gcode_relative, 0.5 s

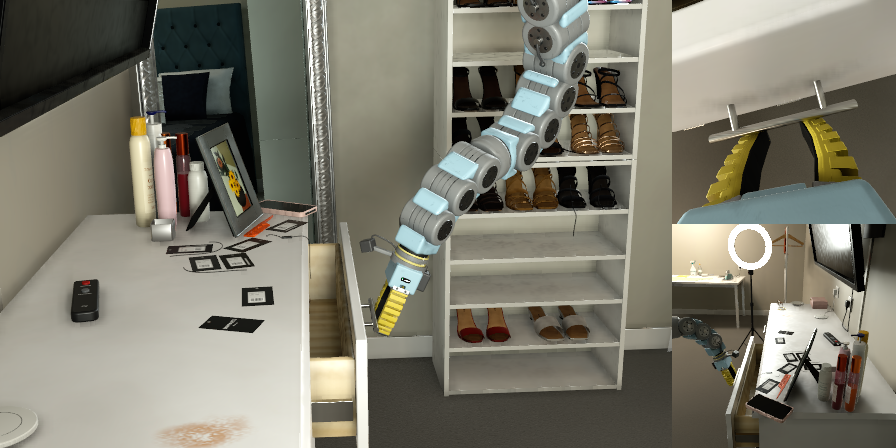R 405 91 63, 40 -1 -91, 0 -100 1, 42. Base. Camera 528 1679 708, -3 -96 -27, -100 3 -2

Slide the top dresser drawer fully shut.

G91 G1 X65.7 Y-0.2 Z0.1 A0.0 B0.0 C0.0 S41.3
